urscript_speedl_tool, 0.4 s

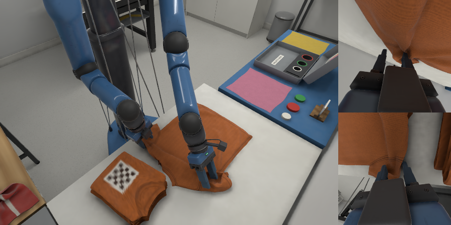R -101 711 475, 16 98 13, -58 20 -79, 44. L 142 705 301, 33 76 -56, 64 25 72, 44. Base. Camera 738, 0 75 66, 100 0 0

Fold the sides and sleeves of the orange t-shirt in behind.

speedl(in_tool([0.000, -0.015, -0.105, 0.08, 0.02, -0.10]), a=5) # right
rq_move(137) # right
speedl(in_tool([-0.033, -0.009, -0.116, -0.02, 0.01, -0.05]), a=5) # left
rq_move(136) # left
set_base([0.000, 0.000, 0.000])
